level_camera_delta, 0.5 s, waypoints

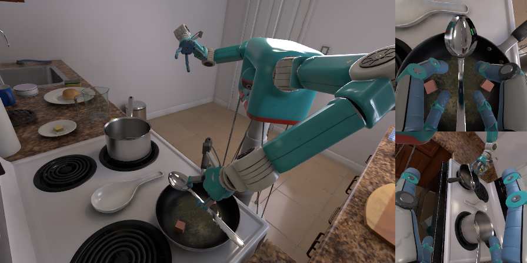R -10 206 1017, 29 39 -88, -95 -2 -32, 126, tips 0 -73 123, 72 0 123, 0 72 123, -72 0 123. L 51 426 401, -41 79 45, 15 -43 89, 50, tips 0 32 123, 32 0 123, 0 -31 123, -31 0 123. Camera 551, 5 52 85, 100 -10 0

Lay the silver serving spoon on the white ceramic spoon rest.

R500500500 L501541500499500500499t500500500i500500500m500500500r500500500
